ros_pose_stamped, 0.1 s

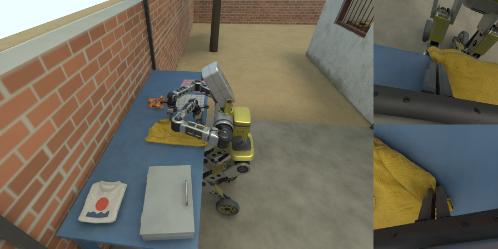R 468 -167 16, 10 7 -99, 4 -100 -7, 5. L 191 -130 17, -41 3 -91, -3 100 5, 2. Base. Camera 127 1055 1013, 13 -75 -65, -99 -15 -1
right_pose: {position: {x: 0.4677, y: -0.1668, z: 0.0160}, orientation: {x: -0.998, y: -0.019, z: -0.053, w: 0.036}}
right_gripper: {position: 0.0046}
left_pose: {position: {x: 0.1912, y: -0.1300, z: 0.0166}, orientation: {x: 0.022, y: -0.978, z: -0.022, w: 0.207}}
left_gripper: {position: 0.0023}
base: {forward: 0.0000, left: 0.0000, turn_left: 0.000}

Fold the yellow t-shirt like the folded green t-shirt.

right_pose: {position: {x: 0.4673, y: -0.1628, z: 0.0130}, orientation: {x: -0.998, y: -0.016, z: -0.053, w: 0.036}}
right_gripper: {position: 0.0064}
left_pose: {position: {x: 0.1917, y: -0.1240, z: 0.0146}, orientation: {x: 0.023, y: -0.978, z: -0.024, w: 0.207}}
left_gripper: {position: 0.0011}
